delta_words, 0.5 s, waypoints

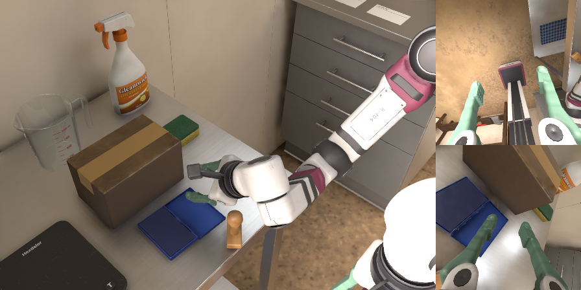R -39 716 605, -56 67 49, 33 -37 87, 44. L 192 548 239, 0 100 0, -73 0 68, 100. Camera 793, 0 71 71, 100 0 0

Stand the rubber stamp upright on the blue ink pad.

R right 60 up 40 near 77 tipnear 21 ccw 12 tipleft 8 open 12 L right 0
